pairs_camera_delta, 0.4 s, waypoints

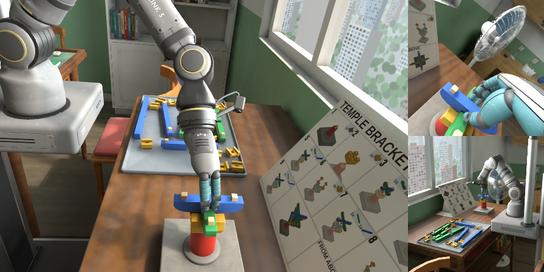R 9 103 479, 3 87 49, 6 49 -87, 20, tips 11 23 105, 20 55 105, 4 55 106. Base. Camera 493, 10 -86 -51

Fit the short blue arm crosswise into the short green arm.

position x=+1 y=-3 z=-3 grip=+4 thumb thumb_x=+0 thumb_y=-3 thumb_z=+0 index index_x=+0 index_y=+2 index_z=+0 middle middle_x=+1 middle_y=+3 middle_z=-1 | base forward=+0 left=+0 turn_left=+0.0
